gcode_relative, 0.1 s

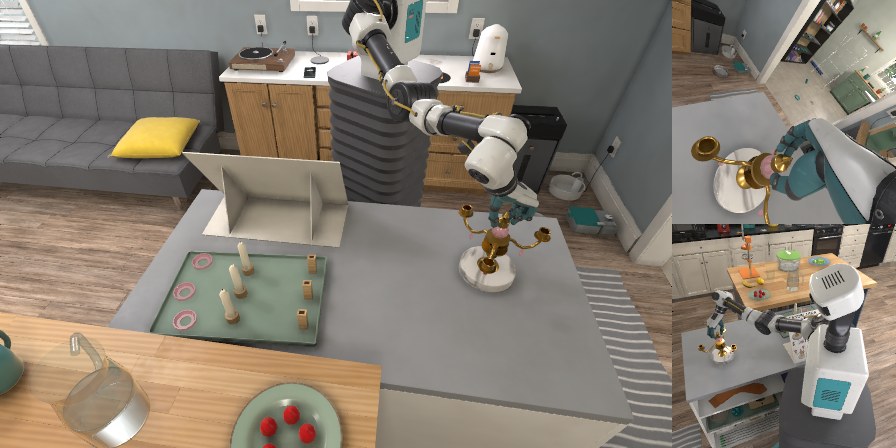R 598 -387 186, 0 0 -100, 50 87 1, 31, tips 15 24 125, 24 70 125, 6 70 125, -10 41 66, -21 39 60. Base. Camera 753 -1138 798, -50 54 -68, 75 66 -3

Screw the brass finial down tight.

G91 G1 X0.0 Y0.0 Z0.0 A0.0 B0.0 C-0.7 S28.9
M100 (thumb) -0.1 2.9 0.0
M100 (index) 0.5 -5.2 -0.2
M100 (middle) 0.0 -4.5 0.5
